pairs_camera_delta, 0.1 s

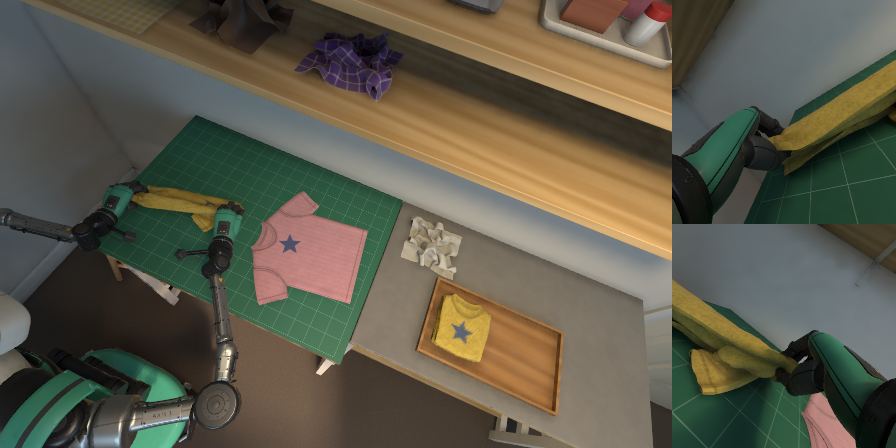R -341 -28 1055, -8 -20 98, 11 -97 -19, 0, tips 18 47 121, 22 63 126, 4 60 124, -13 56 122, -27 58 109. L -619 -89 1062, 6 -14 99, -21 97 15, 0, tips 17 -47 121, 20 -61 126, 4 -59 125, -13 -53 122, -28 -55 109. Base. Camera 1007, 12 -48 -87

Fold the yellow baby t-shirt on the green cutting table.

R: position x=-2 y=+12 z=+6 rotation rx=+2.5 ry=-0.2 rz=+0.2 thumb thumb_x=-1 thumb_y=+13 thumb_z=-6 index index_x=-2 index_y=-15 index_z=-6 middle middle_x=+0 middle_y=-5 middle_z=-2 ring ring_x=+0 ring_y=+0 ring_z=+0 little little_x=+0 little_y=+0 little_z=+0 | L: position x=-1 y=+10 z=+3 rotation rx=+2.8 ry=+0.4 rz=+0.2 thumb thumb_x=+0 thumb_y=-16 thumb_z=-8 index index_x=-1 index_y=+17 index_z=-6 middle middle_x=+0 middle_y=+5 middle_z=-2 ring ring_x=+0 ring_y=-1 ring_z=+0 little little_x=+0 little_y=+0 little_z=+0 | base forward=+0 left=+0 turn_left=+0.0
